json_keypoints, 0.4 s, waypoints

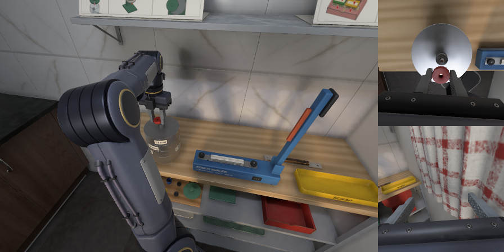R 233 -432 1105, 96 9 -28, 9 -100 -1, 110. L 252 556 1058, 0 0 -100, 56 -83 0, 34. Base. Head 52 40. Camera 23 67 1467, 47 60 -64, 79 -62 0
{"right": {"points": [118.4, -442.5, 1138.4, 227.6, -367.5, 1105.5, 238.8, -497.0, 1104.1]}, "left": {"points": [251.8, 555.2, 1178.3, 267.1, 533.0, 1058.3, 236.7, 578.0, 1058.4]}, "base": [0.0, 0.0, 0.000], "head": [0.904, 0.698]}

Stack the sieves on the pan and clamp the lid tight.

{"right": {"points": [119.0, -442.4, 1138.3, 228.1, -367.4, 1105.5, 239.3, -496.9, 1104.0]}, "left": {"points": [270.5, 567.7, 1175.0, 283.0, 549.8, 1054.9, 258.1, 586.6, 1055.0]}, "base": [0.0, -0.1, 0.000], "head": [0.902, 0.698]}
